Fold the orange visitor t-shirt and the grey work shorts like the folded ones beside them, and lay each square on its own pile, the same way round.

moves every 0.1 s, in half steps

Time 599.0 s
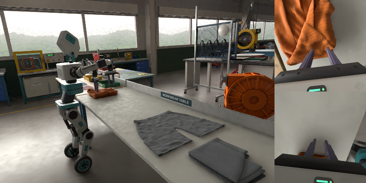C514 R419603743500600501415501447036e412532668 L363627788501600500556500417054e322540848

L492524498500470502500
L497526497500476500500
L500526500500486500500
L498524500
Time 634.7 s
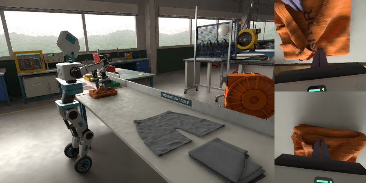C514 R392635805509599506414510450007e408537736 L357635834508600506418510444002e289552868

hold
R500502500
R500504500 L500504500
R500506500 L500506500
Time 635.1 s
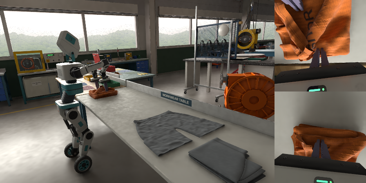C514 R392635805509599506414510450007e408538736 L357635834508600506418510444007e289552868

L500508500
R500504500 L500506500
R500506502 L500506500
L502508500
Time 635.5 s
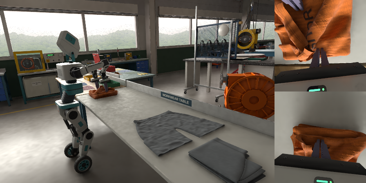C514 R392636805509599506414510450007e408538736 L357636834508600506418510444007e289553868

L502508500
R502502500 L500506500
L500506502
L500506502
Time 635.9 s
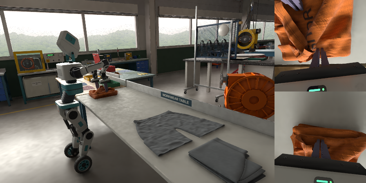C514 R393636805509599506414510450007e407538736 L358637834508600506418510444007e289553868

R500504500 L500506502
hold
R502504500
hold
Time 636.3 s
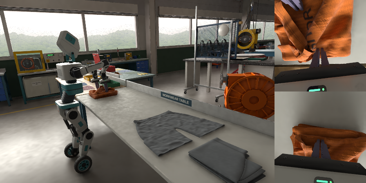C514 R393637805509599506414510450007e408539736 L358637834508600505418510444007e289553868

hold
hold
hold
hold
hold
R500502500
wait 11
R505502503498500500509 L503506503500498498509
R509502506498500500521 L507506506502498499521
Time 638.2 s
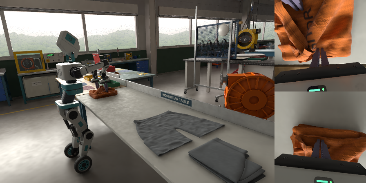C514 R393637805509599505414510450007e407539737 L358637834509599506418510444007e289553868

R511502507 L510504509
R513502507500500500534 L514504511500500498534
R513502507 L510506509
R511502507500500502515 L507506506500500500515
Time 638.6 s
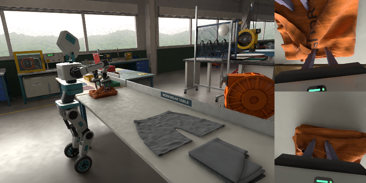C514 R396637807509599505414510450051e407540737 L361637836510599506418511444051e290553867

R515502508500500502500 L512504509
R513504507497500503514 L510506509500500502515
R516502510497500503500 L514506511500500502500
R513504507497500503514 L510508509499500504515
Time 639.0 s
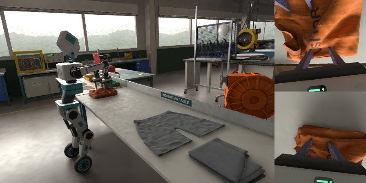C514 R399637809506600503414507450080e407542738 L363637838508600506418510443079e292553867

R515502508 L514506511
R512504509500500502514 L512506509500500502515
R516502510 L514504511
R512504509498498501514 L512508509500500500514
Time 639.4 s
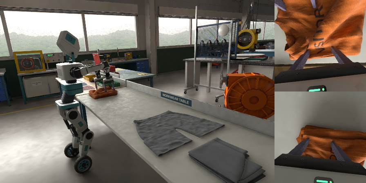C514 R402637810504600502414505450107e407544738 L366636840506600505418508443107e294554866

R514502509 L516504512
R513504507500500500515 L512506509500500500515
R516502510 L516506512
R513504507500500500500 L512508509500500500500
